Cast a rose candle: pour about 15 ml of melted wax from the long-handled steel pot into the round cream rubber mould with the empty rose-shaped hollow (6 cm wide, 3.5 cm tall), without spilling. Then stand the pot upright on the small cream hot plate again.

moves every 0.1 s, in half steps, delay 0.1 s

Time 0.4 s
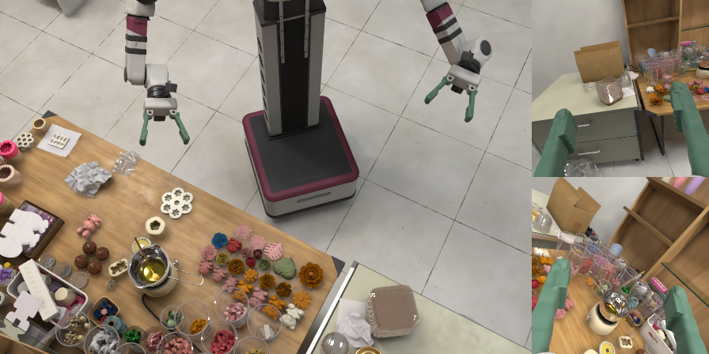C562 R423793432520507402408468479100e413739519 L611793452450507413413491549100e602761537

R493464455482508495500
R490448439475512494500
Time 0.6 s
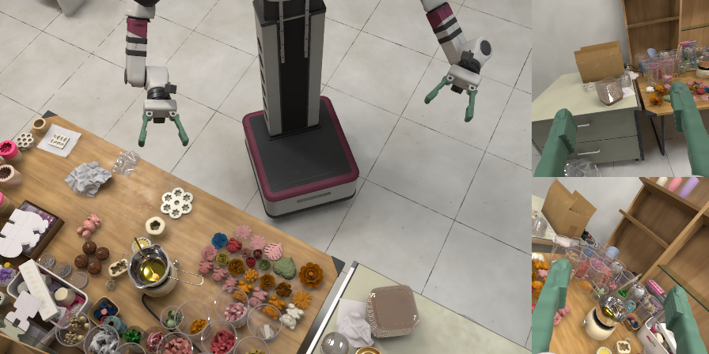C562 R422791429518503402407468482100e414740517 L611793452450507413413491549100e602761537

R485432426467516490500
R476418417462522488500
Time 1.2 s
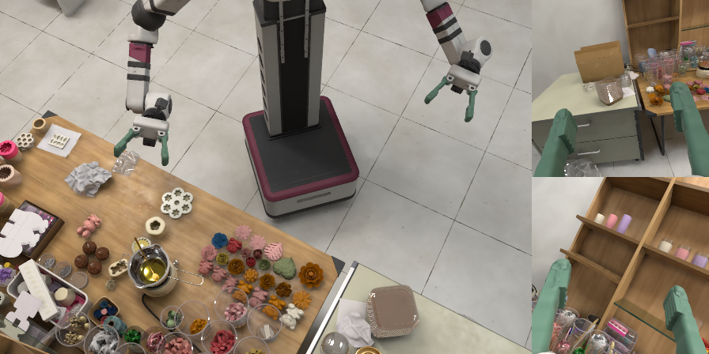C562 R415765403493463407403481515100e416748501 L611793452450507413413491549100e602761537

R425384439451550469500
R420392453455556463500
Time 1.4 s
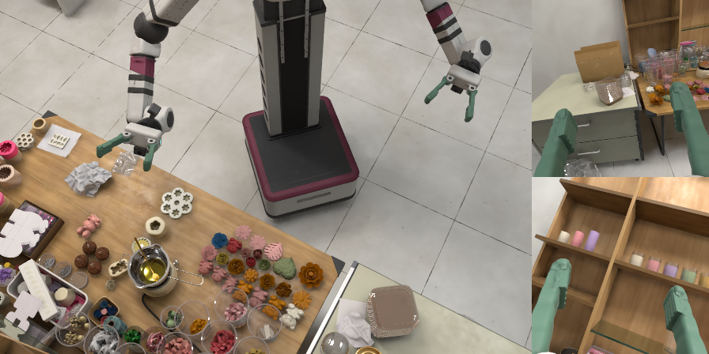C562 R408751394475448418405494532100e418750491 L611793452451507413413491549100e602761537

R417408465461558456500
R417430476466558449500
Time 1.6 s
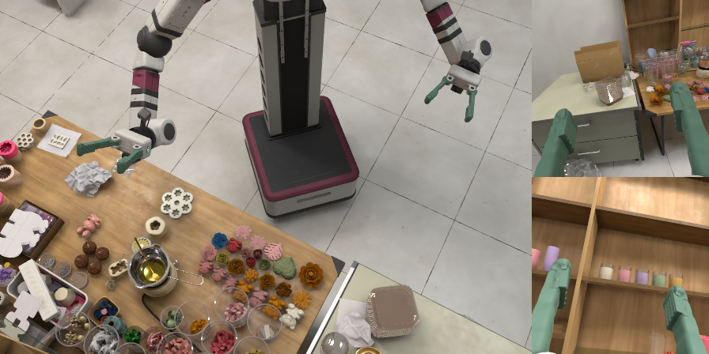C562 R397736388447440440418519554100e423751474 L611793451451507413413491549100e602761537

R426454481473556444500
R437476482481552438500
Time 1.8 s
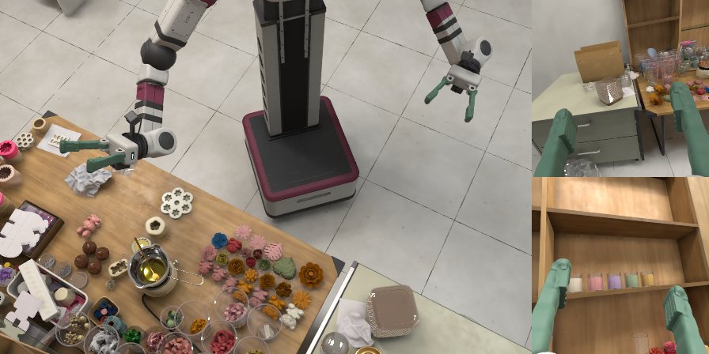C562 R390731385430444455431536563100e425751469 L611793451451507413413491549100e602761537

R456496480489546431500
R479514477497538425500
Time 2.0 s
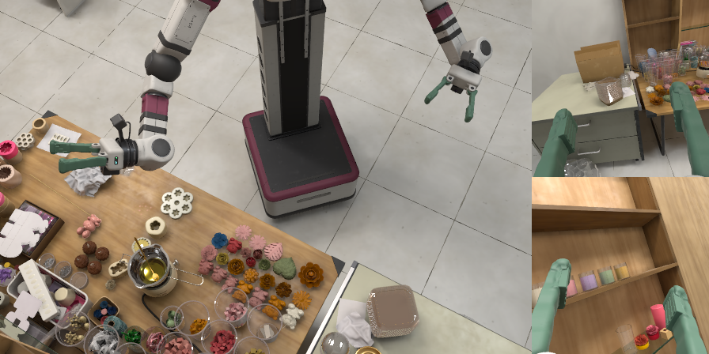C562 R382728383412460474454554571100e430748457 L611793451451507413413491549100e602761537

R502526471503528422500
R523530463508518424500
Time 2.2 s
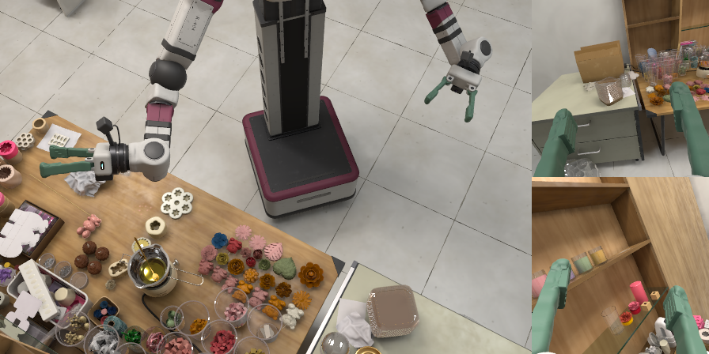C562 R379729381402486488482564575100e435743446 L611793451451507413413491549100e602761537

R543530459512508424500
R561526455514500428500
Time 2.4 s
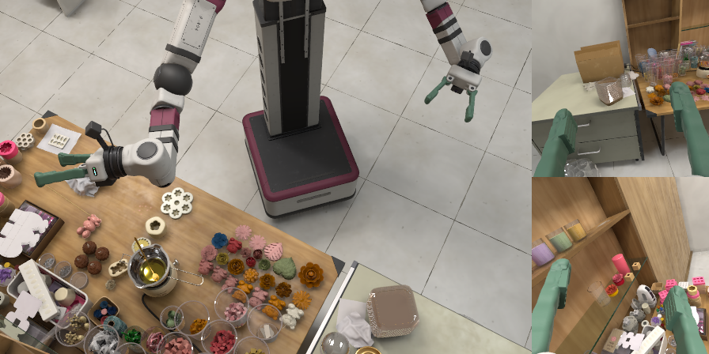C562 R381732377401514495505563577100e440737438 L611793451451507413413491549100e602761537

R574518454514492433500
R580508458513486440500
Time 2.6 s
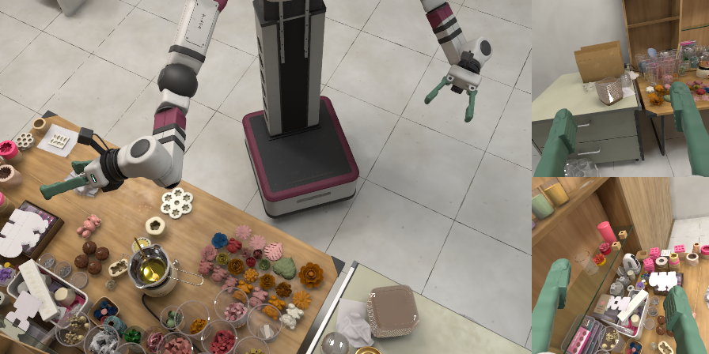C562 R388735372409540497522555581100e445730431 L611793451451507413413491549100e602761537

R580500462511482447500
R574494469510482454500
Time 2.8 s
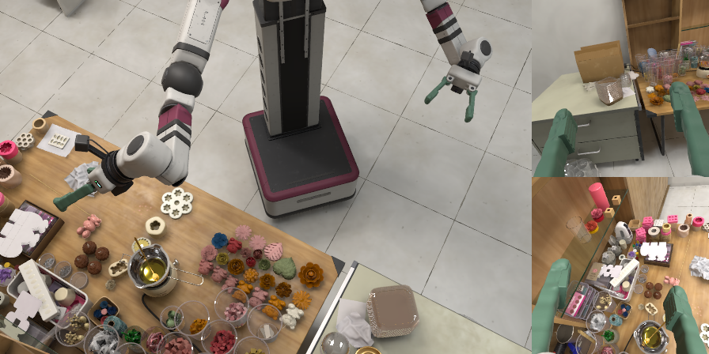C562 R397736367421561496529544585100e449723426 L611793451451507413413491549100e602761537

R566490475509482461500
R555490480507484471500
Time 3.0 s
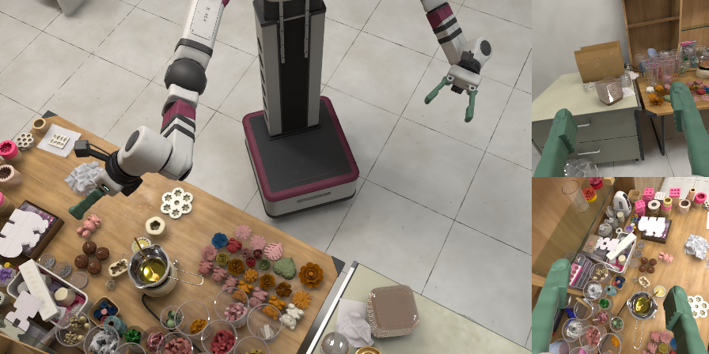C562 R405736364433574494530535589100e452717423 L611793451451507413413491549100e602761537

R542492486504488479500
R526494490502492486500
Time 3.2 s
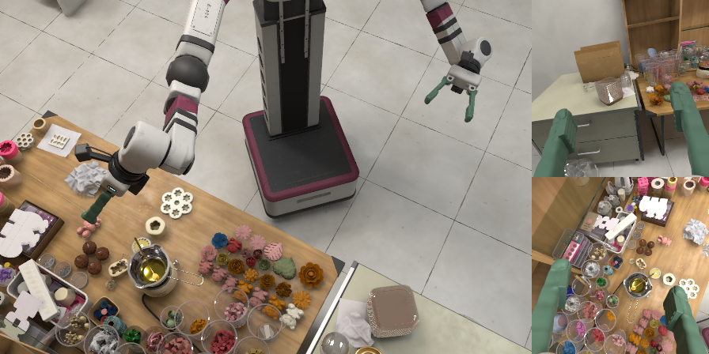C562 R412735362442581492528529592100e454713421 L611793451451507413413491549100e602761537

hold
R502498499
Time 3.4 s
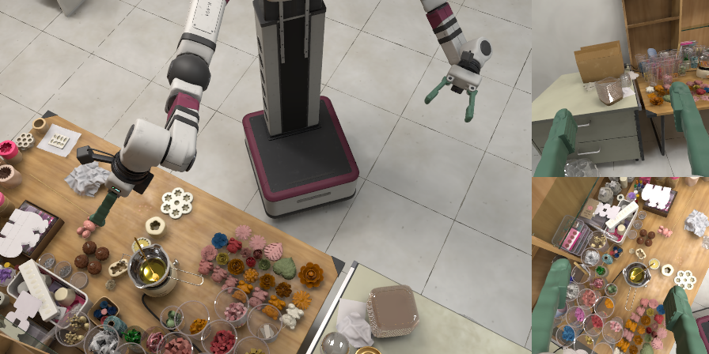C562 R415734361447584491526526593100e455711421 L611793451450507413413491549100e602761537

hold
hold
